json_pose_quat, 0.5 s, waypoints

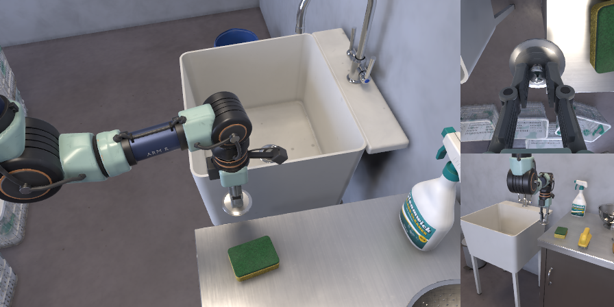R 305 55 440, 0 0 -100, 0 -100 0, 19. Base. Camera 289 -377 1120, 2 63 -78, 99 -14 -8
{"arm": {"position": [0.305, 0.055, 0.440], "rotation": [0.000, 1.000, 0.002, -0.002], "gripper": 0.019}, "base": [0.000, 0.000, 0.000]}

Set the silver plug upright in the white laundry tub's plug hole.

{"arm": {"position": [0.306, 0.055, 0.440], "rotation": [0.000, 1.000, 0.000, 0.000], "gripper": 0.000}, "base": [0.008, 0.021, 0.000]}
